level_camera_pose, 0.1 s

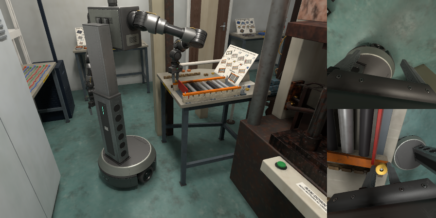R 84 602 1575, 1 100 0, -77 0 -64, 29. L -695 987 1788, 0 100 0, 49 0 87, 110. Base. Camera 1549, -1 48 88, 100 2 0
R521650644501600500423500436029 L326747697500600500549500587110 B500500500

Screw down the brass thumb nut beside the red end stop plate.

R521651644501600500408501461044
